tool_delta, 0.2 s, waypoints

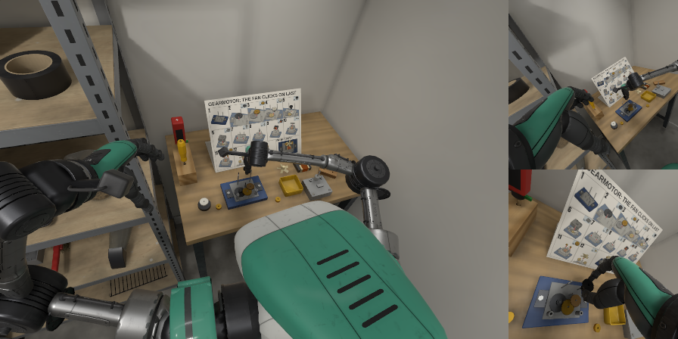R 57 707 574, 1 100 -1, 4 1 100, 48, tips 22 34 125, 21 70 128, 4 123 122, -14 121 116, -33 115 95. L -151 392 275, 33 92 21, 3 21 -98, 90, tips 15 6 124, 21 -99 125, 4 -100 125, -12 -100 122, -28 -100 105. Base. Camera 850, 8 77 63, 99 -11 0

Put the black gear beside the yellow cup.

R489503500499500496485t499506498i500492499m500499500r500499500l500500501 L500500500500500500501t500499500m500500500r500500500l500500500 B500500500
